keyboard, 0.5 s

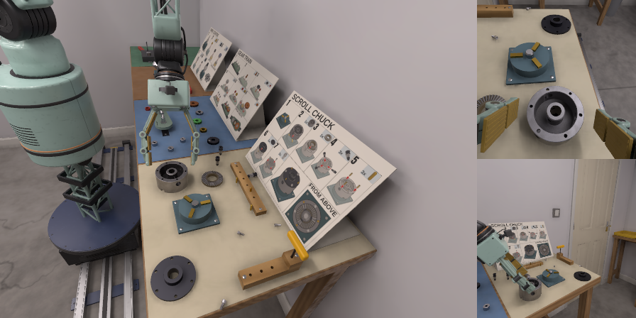R -170 478 571, 8 80 -59, -99 1 -12, 122. Base. Camera 1419, 6 62 78, 100 -9 0

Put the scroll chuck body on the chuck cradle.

> d3 f38 s16
